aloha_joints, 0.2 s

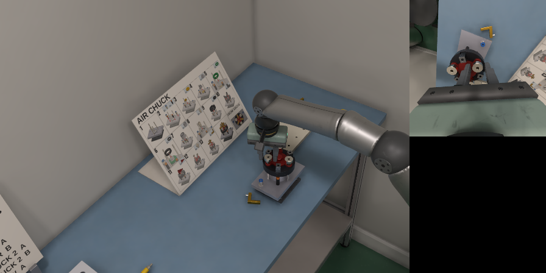R joints -23 37 -7 66 1 76 -119, 635 182 153, 4 -5 -100, 71 71 -1, 32. Torso joints 435. Base. Camera -197 790 1256, 64 -31 -70, -51 -85 -9
[-0.394, 0.643, -0.130, 1.152, 0.014, 1.325, -2.069, 0.29, 0.435, 0.000, 0.000, 0.000]

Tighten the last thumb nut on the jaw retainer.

[-0.348, 0.653, -0.084, 1.132, 0.051, 1.357, -2.173, 0.29, 0.435, 0.000, 0.000, 0.000]
